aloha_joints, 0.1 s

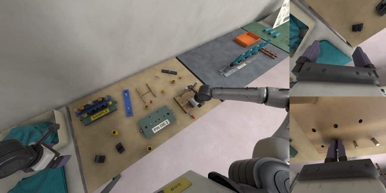R joints 79 84 -118 116 69 -56 33, 328 -461 39, 0 0 -100, 11 -99 0, 7. L joints 112 75 -123 135 86 -78 9, 349 333 212, 0 0 -100, -76 -65 0, 94. Torso joints 370. Base. Head -24 62. Camera 218 -26 700, 42 -19 -89, -41 -91 0
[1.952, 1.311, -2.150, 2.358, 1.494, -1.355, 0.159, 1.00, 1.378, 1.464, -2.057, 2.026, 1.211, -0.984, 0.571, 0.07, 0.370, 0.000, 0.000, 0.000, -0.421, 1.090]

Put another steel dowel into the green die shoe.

[1.952, 1.311, -2.150, 2.358, 1.494, -1.355, 0.159, 1.00, 1.383, 1.469, -2.052, 2.033, 1.215, -0.994, 0.568, 0.00, 0.370, 0.000, 0.000, 0.000, -0.421, 1.090]
